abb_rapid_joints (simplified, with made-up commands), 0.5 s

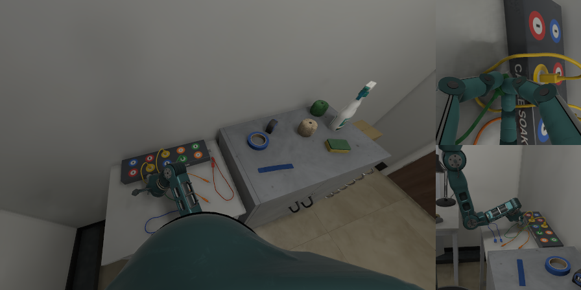R joints -13 8 106 43 -103 32, 483 219 45, 59 49 -65, 80 -46 38, 6, tips 0 -16 151, -1 0 150, -14 8 152. Torso joints 647. Base. Camera 103 -17 735, 59 -14 -79, -23 -97 0
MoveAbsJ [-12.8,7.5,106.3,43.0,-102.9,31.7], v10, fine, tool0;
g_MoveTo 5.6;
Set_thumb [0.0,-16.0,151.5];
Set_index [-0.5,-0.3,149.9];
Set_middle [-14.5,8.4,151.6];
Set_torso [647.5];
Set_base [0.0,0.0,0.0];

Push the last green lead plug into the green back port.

MoveAbsJ [-23.4,-3.1,118.4,31.6,-85.9,53.8], v100, fine, tool0;
g_MoveTo 0.0;
Set_thumb [0.0,-6.6,147.2];
Set_index [-9.7,-5.4,143.6];
Set_middle [-2.2,1.2,145.3];
